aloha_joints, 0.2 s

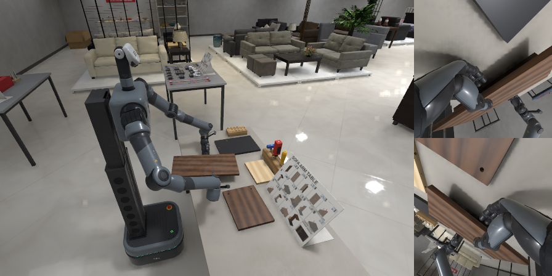R joints 13 51 -42 78 124 -51 75, 468 -183 821, 15 98 10, 6 10 -99, 46, tips 17 15 123, 26 77 125, 6 78 125, -15 78 121. L joints 35 17 -17 26 90 -85 58, 500 122 790, -18 -97 14, 3 14 99, 45, tips 17 -16 124, 26 -77 125, 6 -78 125, -15 -78 121. Torso joints 777. Base. Camera 216 -1145 1799, 18 81 -56, 97 -23 -1
[0.612, 0.294, -0.302, 0.451, 1.577, -1.480, 1.009, 0.47, 0.017, -0.016, 0.124, 0.026, -0.077, 0.125, 0.006, -0.078, 0.125, -0.015, -0.078, 0.121, 0.221, 0.885, -0.729, 1.369, 2.169, -0.887, 1.305, 0.48, 0.017, 0.015, 0.123, 0.026, 0.077, 0.125, 0.006, 0.078, 0.125, -0.015, 0.078, 0.121, 0.777, 0.000, 0.000, 0.000]

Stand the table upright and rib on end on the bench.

[0.645, 0.287, -0.317, 0.390, 1.589, -1.474, 0.984, 0.47, 0.017, -0.016, 0.124, 0.026, -0.078, 0.125, 0.006, -0.078, 0.125, -0.015, -0.078, 0.121, 0.219, 0.775, -0.740, 1.266, 2.169, -0.880, 1.264, 0.48, 0.017, 0.015, 0.123, 0.027, 0.078, 0.125, 0.006, 0.078, 0.124, -0.015, 0.078, 0.121, 0.777, 0.000, 0.000, 0.000]
